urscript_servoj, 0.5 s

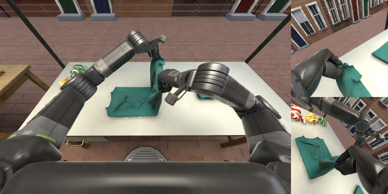R joints 57 39 -48 143 47 -92 44, 361 -75 1088, 21 7 -97, 79 57 21, 1, tips 14 36 125, 21 51 126, 3 53 124, -12 47 121, -28 49 109. L joints 72 10 -59 77 40 -61 52, 624 -74 1087, 17 -38 -91, -95 18 -25, 0, tips 16 -34 124, 21 -50 125, 2 -48 126, -12 -47 122, -28 -49 109. Torso joints 351. Base. Head 0 54. Camera 69 0 1433, 58 0 -81, 0 -100 0
servoj([0.9998, 0.6830, -0.8333, 2.4879, 0.8167, -1.6087, 0.7610]) # right
rq_move(253) # right
set_thumb([0.014, 0.036, 0.125]) # right
set_index([0.021, 0.051, 0.126]) # right
set_middle([0.003, 0.053, 0.124]) # right
set_ring([-0.012, 0.047, 0.121]) # right
set_little([-0.028, 0.049, 0.109]) # right
servoj([1.2502, 0.1757, -1.0367, 1.3392, 0.6896, -1.0636, 0.9130]) # left
rq_move(255) # left
set_thumb([0.016, -0.034, 0.124]) # left
set_index([0.021, -0.050, 0.125]) # left
set_middle([0.002, -0.048, 0.126]) # left
set_ring([-0.012, -0.047, 0.122]) # left
set_little([-0.028, -0.049, 0.109]) # left
set_torso([0.351])
set_base([0.000, 0.000, 0.0000])
set_head([0.0010, 0.9418])

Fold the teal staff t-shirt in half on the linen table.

servoj([0.9613, 0.8290, -0.7659, 2.4918, 0.9007, -1.4999, 0.6963]) # right
rq_move(255) # right
set_thumb([0.019, 0.069, 0.109]) # right
set_index([0.019, 0.031, 0.116]) # right
set_middle([0.004, 0.047, 0.121]) # right
servoj([1.2853, 0.0841, -1.0705, 1.2315, 0.6708, -1.0343, 0.9347]) # left
set_thumb([0.019, -0.066, 0.110]) # left
set_index([0.019, -0.031, 0.116]) # left
set_middle([0.005, -0.038, 0.121]) # left
set_ring([-0.012, -0.048, 0.122]) # left
set_base([-0.006, 0.031, 0.0000])
set_head([-0.0008, 0.9413])
